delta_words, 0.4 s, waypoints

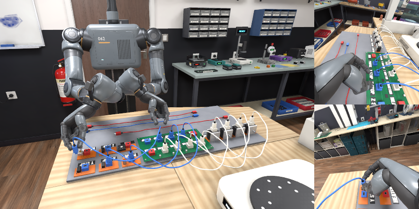R -262 349 467, 22 69 -69, -96 27 -3, 0, tips 14 35 123, 25 58 125, 6 45 63, -14 43 56. L 11 367 650, 14 75 -65, -84 -26 -48, 11, tips 16 -27 123, 25 -65 125, 6 -44 75, -13 -40 66. Base. Camera 444, 0 41 91, 100 1 0

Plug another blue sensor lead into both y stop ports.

R right 15 down 32 away 10 cw 3 close 1t503510497i499490497m500500500r500500500 L right 43 up 8 away 26 tipaway 7 cw 16 tipright 4 close 1t500500500i499500500m500500500r500500500 B500500500
